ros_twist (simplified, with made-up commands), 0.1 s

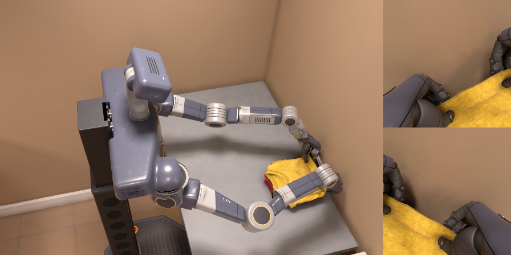R 718 -145 888, -13 32 -94, 99 8 -11, 4, tips 18 41 123, 21 61 126, 4 59 125, -12 57 122, -27 58 109. L 717 -18 888, -12 -32 -94, -99 6 11, 5, tips 14 -41 123, 21 -60 125, 4 -61 125, -12 -57 122, -28 -59 109. Base. Camera -5 -898 2180, 16 67 -73, 97 -23 0

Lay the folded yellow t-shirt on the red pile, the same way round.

right_twist: {linear: {x: 0.008, y: 0.004, z: -0.001}, angular: {x: 0.02, y: -0.05, z: 0.00}}
right_gripper: {position: 0.021}
right_thumb: {thumb_x: -0.007, thumb_y: -0.032, thumb_z: 0.006}
right_index: {index_x: 0.002, index_y: 0.018, index_z: 0.003}
right_middle: {middle_x: 0.003, middle_y: 0.012, middle_z: 0.006}
right_ring: {ring_x: 0.000, ring_y: 0.000, ring_z: 0.000}
right_little: {little_x: 0.000, little_y: 0.024, little_z: 0.000}
left_twist: {linear: {x: 0.009, y: -0.001, z: 0.000}, angular: {x: -0.02, y: -0.03, z: 0.00}}
left_gripper: {position: 0.022}
left_thumb: {thumb_x: 0.000, thumb_y: 0.032, thumb_z: 0.001}
left_index: {index_x: 0.001, index_y: -0.014, index_z: 0.001}
left_middle: {middle_x: -0.001, middle_y: -0.012, middle_z: -0.001}
left_ring: {ring_x: 0.002, ring_y: -0.009, ring_z: 0.003}
left_little: {little_x: 0.000, little_y: 0.000, little_z: 0.000}
cmd_vel: {linear: {x: 0.000, y: 0.000}, angular: {z: 0.00}}
